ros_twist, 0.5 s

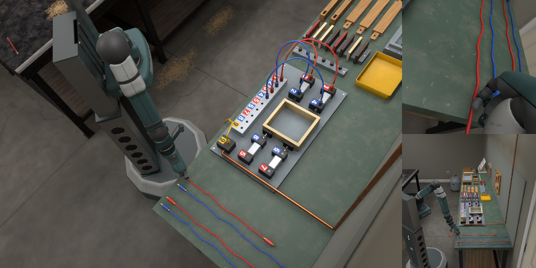R 163 -421 835, -4 21 -98, 20 -96 -21, 36, tips 15 12 112, 15 83 114, 6 44 74. Base. Camera 326 -1014 2100, -3 50 -87, 96 -22 -16

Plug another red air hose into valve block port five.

twist: {linear: {x: -0.010, y: 0.014, z: -0.001}, angular: {x: 0.00, y: 0.01, z: -0.02}}
gripper: {position: 0.035}
thumb: {thumb_x: 0.000, thumb_y: 0.000, thumb_z: 0.000}
index: {index_x: 0.000, index_y: -0.002, index_z: -0.001}
middle: {middle_x: 0.000, middle_y: 0.000, middle_z: 0.000}
cmd_vel: {linear: {x: 0.000, y: 0.000}, angular: {z: 0.000}}
